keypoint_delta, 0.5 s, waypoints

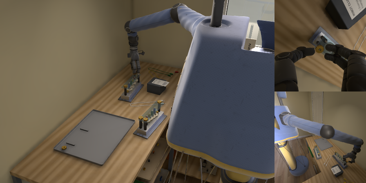R -13 1005 2029, 4 99 -13, 27 -14 -95, 28, tips 0 -27 159, 15 24 160, -15 24 160. Base. Camera 1127, 0 50 87, 100 -1 0

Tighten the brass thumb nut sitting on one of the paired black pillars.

R504507484494496527485510538t500503500i500497499m500497499 B500500500
